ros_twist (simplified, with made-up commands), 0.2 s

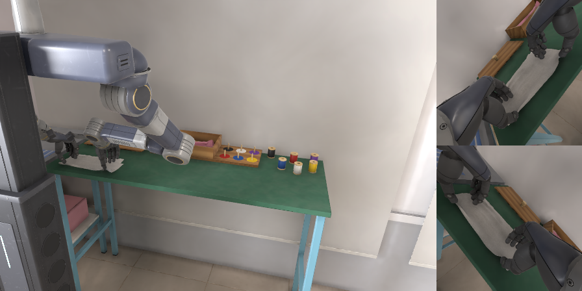R 383 77 30, 9 3 -100, 94 34 9, 32, tips 15 23 124, 21 70 126, 4 70 125, -13 71 122, -28 72 109. L 381 244 31, 9 -3 -100, -94 34 -9, 32, tips 15 -24 125, 21 -70 126, 4 -71 126, -13 -71 122, -28 -73 109. Base. Camera -646 -615 631, 90 20 -40, 23 -97 4

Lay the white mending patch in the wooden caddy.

right_twist: {linear: {x: -0.002, y: 0.001, z: -0.053}, angular: {x: 0.03, y: -0.03, z: 0.00}}
right_gripper: {position: 0.032}
right_thumb: {thumb_x: 0.000, thumb_y: 0.000, thumb_z: 0.000}
right_index: {index_x: 0.000, index_y: 0.000, index_z: 0.000}
right_middle: {middle_x: 0.000, middle_y: 0.000, middle_z: 0.000}
right_ring: {ring_x: 0.000, ring_y: 0.000, ring_z: 0.000}
right_little: {little_x: 0.000, little_y: 0.000, little_z: 0.000}
left_twist: {linear: {x: 0.000, y: 0.002, z: -0.051}, angular: {x: -0.02, y: -0.03, z: 0.00}}
left_gripper: {position: 0.032}
left_thumb: {thumb_x: 0.000, thumb_y: 0.000, thumb_z: 0.000}
left_index: {index_x: 0.000, index_y: 0.000, index_z: 0.000}
left_middle: {middle_x: 0.000, middle_y: 0.000, middle_z: 0.000}
left_ring: {ring_x: 0.000, ring_y: 0.000, ring_z: 0.000}
left_little: {little_x: 0.000, little_y: 0.000, little_z: 0.000}
cmd_vel: {linear: {x: 0.000, y: 0.000}, angular: {z: 0.00}}
